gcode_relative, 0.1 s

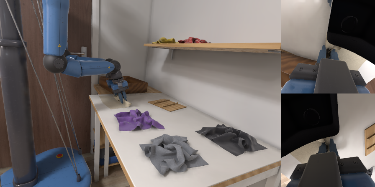R 427 -171 22, 31 -4 -95, 94 -14 31, 14. L 445 -49 22, 30 -4 -95, -94 14 -30, 17. Base. Camera -46 -1047 336, 55 80 -25, 83 -54 8

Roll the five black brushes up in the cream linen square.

T1 G91 G1 X1.8 Y-0.3 Z0.5 A-0.3 B-3.3 C-0.1 S10.0
T2 G91 G1 X2.0 Y-0.1 Z0.9 A-0.5 B-3.5 C0.0 S13.7
